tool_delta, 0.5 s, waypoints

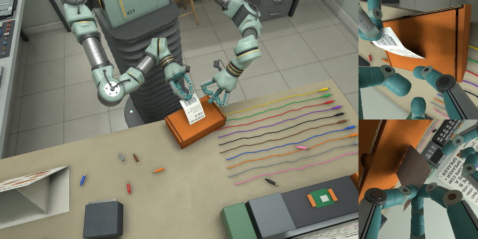R -18 788 546, 46 40 -79, 21 -92 -34, 0, tips 0 -9 144, 5 1 144, -4 1 145. L 75 791 527, -49 84 -24, 50 50 70, 9, tips 0 0 147, 16 -10 108, -16 -9 108. Base. Camera 944, -6 87 49, 100 7 0

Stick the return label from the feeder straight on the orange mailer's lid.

R499499507501500500540t500525482i467482465m534482465 L495500502499501500501t500500500i500500500m500500500 B502500500
